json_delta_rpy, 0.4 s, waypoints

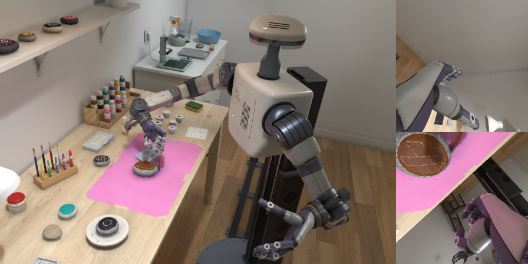R 396 -218 156, 24 96 -15, -79 10 -61, 7, tips 17 31 106, 18 63 108, 6 44 74, -10 40 66, -21 39 60. L 313 503 402, 91 -37 17, -41 -81 42, 96, tips 15 12 123, 21 -106 124, 4 -106 125, -13 -107 122, -28 -104 102. Base. Camera 717 1039 1030, -32 -80 -51, -94 33 8

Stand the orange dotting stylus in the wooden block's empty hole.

{"right": {"position": {"x": -25.4, "y": -41.4, "z": -42.6}, "rotation": {"roll": -13.6, "pitch": 21.5, "yaw": -10.1}, "thumb": {"thumb_x": 0.0, "thumb_y": -0.2, "thumb_z": 0.1}, "index": {"index_x": -0.2, "index_y": 0.1, "index_z": 0.0}, "middle": {"middle_x": 0.0, "middle_y": 0.0, "middle_z": 0.1}, "ring": {"ring_x": -0.1, "ring_y": 0.1, "ring_z": -0.6}, "little": {"little_x": 0.2, "little_y": 0.0, "little_z": 0.1}}, "left": {"position": {"x": -0.1, "y": 0.0, "z": 0.0}}, "base": {"forward": 0.1, "left": 0.0, "turn_left": 0.0}}
